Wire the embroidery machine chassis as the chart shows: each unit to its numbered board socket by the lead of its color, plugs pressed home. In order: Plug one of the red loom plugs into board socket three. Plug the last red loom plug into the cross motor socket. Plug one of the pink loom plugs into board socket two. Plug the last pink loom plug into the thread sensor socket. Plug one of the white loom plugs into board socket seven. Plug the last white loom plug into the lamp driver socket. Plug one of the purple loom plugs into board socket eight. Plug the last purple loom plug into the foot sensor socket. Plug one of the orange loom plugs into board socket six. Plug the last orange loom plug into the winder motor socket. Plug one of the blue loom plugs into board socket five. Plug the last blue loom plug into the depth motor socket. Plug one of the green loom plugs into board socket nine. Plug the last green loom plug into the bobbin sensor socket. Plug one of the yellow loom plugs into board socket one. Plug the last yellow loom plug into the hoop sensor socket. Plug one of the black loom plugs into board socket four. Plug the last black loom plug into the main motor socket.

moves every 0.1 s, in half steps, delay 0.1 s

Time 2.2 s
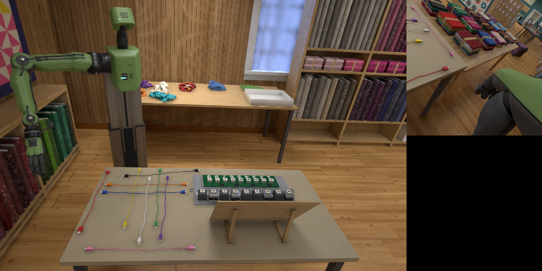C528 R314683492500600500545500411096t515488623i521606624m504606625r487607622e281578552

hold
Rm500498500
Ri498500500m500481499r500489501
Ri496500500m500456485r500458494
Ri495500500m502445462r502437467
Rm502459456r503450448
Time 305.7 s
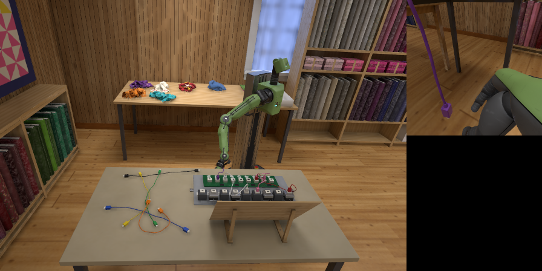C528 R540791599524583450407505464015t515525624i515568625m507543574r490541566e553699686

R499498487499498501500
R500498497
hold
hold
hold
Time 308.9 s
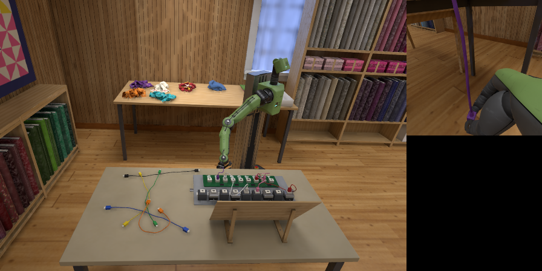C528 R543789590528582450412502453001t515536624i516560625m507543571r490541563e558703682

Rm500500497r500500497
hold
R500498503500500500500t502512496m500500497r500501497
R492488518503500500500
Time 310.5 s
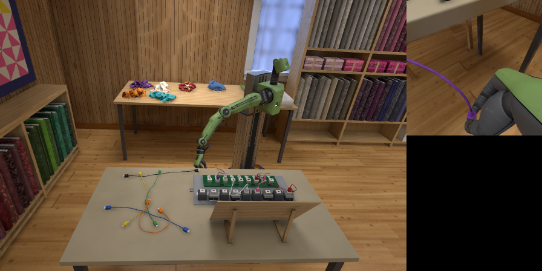C528 R515768611553582480429530437002t515536624i516560625m507545563r490543556e547679680

R496492504
R500498500500500500500
hold
hold
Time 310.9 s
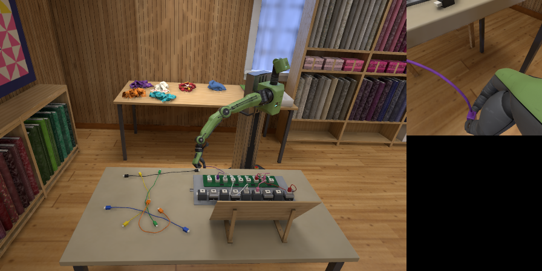C528 R514766612555582481430532436002t515536624i516560625m507545563r490543556e547679680

hold
R501496501
R501488501e500488500
R501478501e500478500
R500468500e500470500
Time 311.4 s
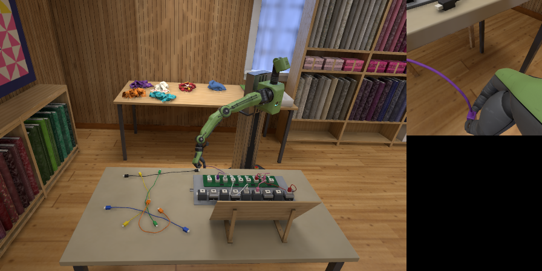C528 R514764612555582481430532436002t515536624i516560625m507545563r490543556e547677680

R500460500e500462500
R501452501e500456497
R501446501e500452497
R501446501e500452497
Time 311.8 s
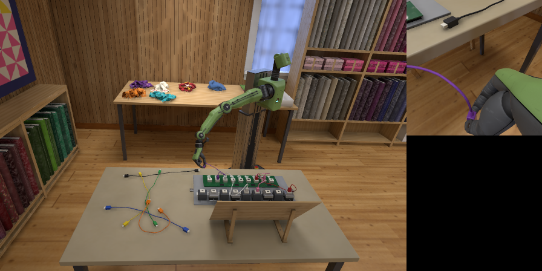C528 R514755612555581482431532436002t515536624i516560625m507545563r490543556e547669680

R501448501e500454497
R504452502e500456500
R504452502e500456500
R503452503e500456500
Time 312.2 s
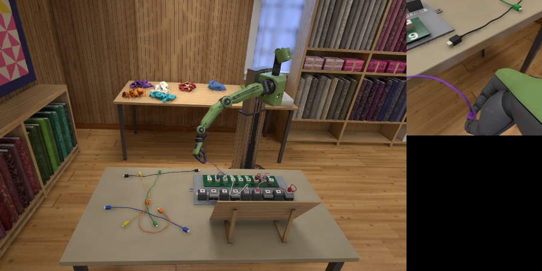C528 R514744612555581482431533436002t515536624i516560625m507545563r490543556e547659679

R503452503e500456500
R503454503e500456500
R503454503e500456500
R503454503e500456500
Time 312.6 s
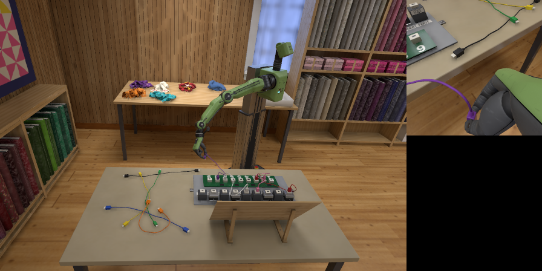C528 R514734612555581482431533436002t515536624i516560625m507545563r490543556e547649679

R503454503e500456500
R501454501e500456500
R501450501e501456499
R504452502e500456500
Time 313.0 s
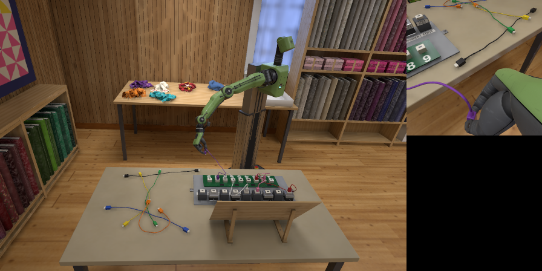C528 R514724612555581482431533436002t515536624i516560625m507545563r490543556e547639679

R504452502e500456500
R503454503e500456500
R501452501e500456500
R503454503e500456500
